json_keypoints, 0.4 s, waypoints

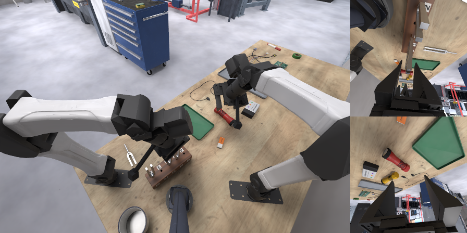R 358 -181 976, 47 7 -88, -21 98 -4, 75. L 119 52 988, 30 -32 -90, 73 69 0, 32. Camera -85 7 1459, 61 6 -79, 9 -100 0
{"right": {"points": [301.6, -188.6, 1081.9, 367.5, -227.1, 977.9, 347.8, -134.3, 974.3]}, "left": {"points": [82.8, 90.1, 1096.2, 137.5, 69.7, 988.2, 99.9, 34.2, 988.3]}}

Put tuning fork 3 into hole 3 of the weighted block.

{"right": {"points": [301.5, -188.6, 1081.9, 367.5, -227.1, 977.9, 347.8, -134.3, 974.4]}, "left": {"points": [83.2, 91.0, 1085.7, 134.1, 67.4, 977.8, 105.4, 40.0, 977.5]}}
